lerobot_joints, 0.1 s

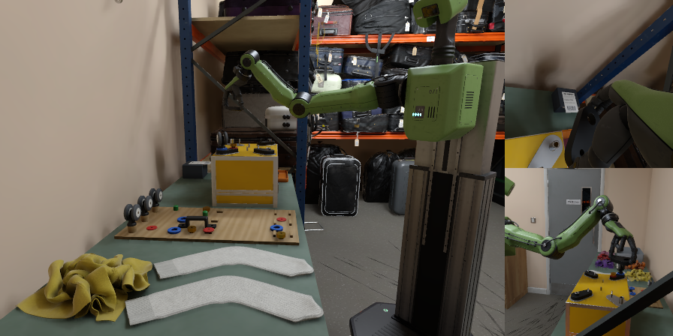R joints 64 60 65 -107 27, 422 -704 376, -10 -5 -99, 18 -98 4, 89, tips 15 -4 124, 24 100 125, 6 100 125, -11 43 56. Torso joints 707. Base. Camera 1184 514 391, -57 -80 -20, -82 58 0
{"j1.pos": 63.8, "j2.pos": 60.1, "j3.pos": 64.6, "j4.pos": -107.5, "j5.pos": 27.0, "grip.pos": 93, "thumb_x.pos": 15.0, "thumb_y.pos": -4.0, "thumb_z.pos": 124.3, "index_x.pos": 23.6, "index_y.pos": 100.2, "index_z.pos": 124.9, "middle_x.pos": 6.1, "middle_y.pos": 100.0, "middle_z.pos": 125.4, "ring_x.pos": -10.7, "ring_y.pos": 43.2, "ring_z.pos": 55.7, "t1.pos": 707.4, "forward.pos": 0.0, "left.pos": 0.0, "turn_left.pos": 0.0}

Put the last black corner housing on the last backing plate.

{"j1.pos": 56.9, "j2.pos": 60.0, "j3.pos": 63.4, "j4.pos": -106.7, "j5.pos": 32.1, "grip.pos": 77, "thumb_x.pos": 16.6, "thumb_y.pos": 27.9, "thumb_z.pos": 124.3, "index_x.pos": 21.3, "index_y.pos": 81.4, "index_z.pos": 126.9, "middle_x.pos": 6.1, "middle_y.pos": 85.3, "middle_z.pos": 125.3, "ring_x.pos": -10.3, "ring_y.pos": 42.8, "ring_z.pos": 56.1, "t1.pos": 711.0, "forward.pos": 0.0, "left.pos": 0.0, "turn_left.pos": 0.0}
